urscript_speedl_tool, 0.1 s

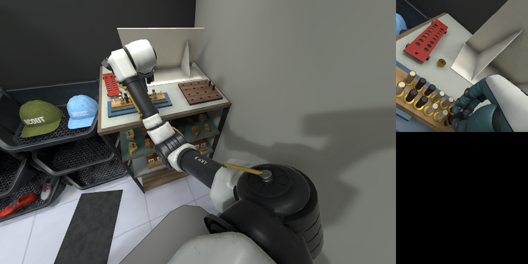R -211 364 534, -2 100 4, -39 -5 92, 3, tips 15 38 125, 24 57 126, 6 56 126, -10 42 58, -22 41 52. Base. Head -46 45. Camera 456, 7 76 64, 100 -9 0

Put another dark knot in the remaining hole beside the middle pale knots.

speedl(in_tool([0.000, 0.000, 0.000, 0.00, 0.00, 0.00]), a=5)
rq_move(255)
set_thumb([0.000, 0.000, 0.000])
set_index([0.000, 0.000, 0.000])
set_middle([0.000, 0.000, 0.000])
set_ring([0.000, 0.000, 0.000])
set_little([0.000, 0.000, 0.000])
set_base([0.000, 0.000, 0.00])
set_head([0.00, 0.00])
